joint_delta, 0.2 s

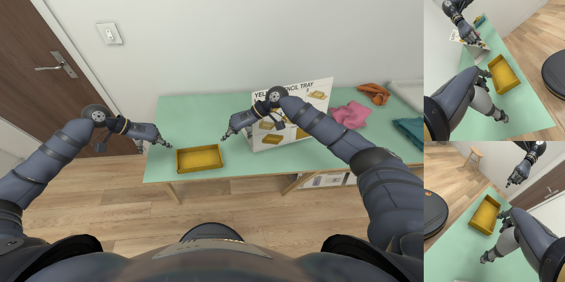R joints 54 38 -59 90 97 -73 -59, 500 -103 156, -1 7 -100, -15 99 7, 72, tips 15 -12 123, 15 106 124, 6 44 74, -10 40 66, -21 39 60. L joints 26 55 -30 107 92 -73 -53, 447 226 157, 2 -7 -100, -15 99 -7, 72, tips 15 12 123, 15 -106 124, 6 -43 75, -10 -41 66, -21 -39 60. Torso joints 754. Base. Head 0 55. Camera 121 0 674, 57 0 -82, 0 -100 0

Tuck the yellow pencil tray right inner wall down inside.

R500500500500500499500499t500501500i500499500m500500500r500500500l500500499 L501499499499500499501499t500500500i500501500m500500500r500500500l500500500 B500500500 E499500
